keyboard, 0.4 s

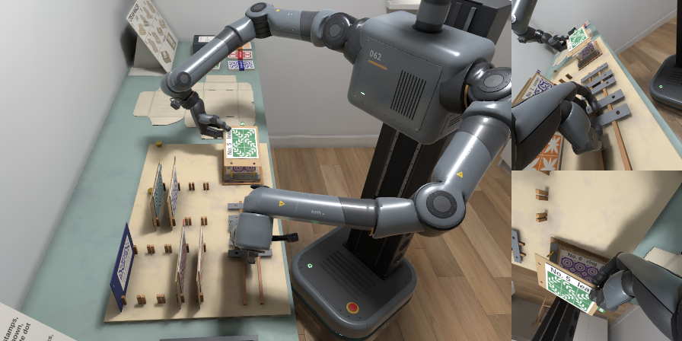R -73 696 1014, 96 19 -21, -16 98 13, 0, tips 17 38 123, 24 54 124, 6 52 124, -14 42 57. L 6 778 595, 0 100 0, 25 0 -97, 13, tips 17 -26 108, 26 -66 109, 6 -44 75, -13 -40 67. Base. Camera 814, 2 65 76, 100 -3 0

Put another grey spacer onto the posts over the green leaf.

R> d1 f11 w1 i1 e1 l5
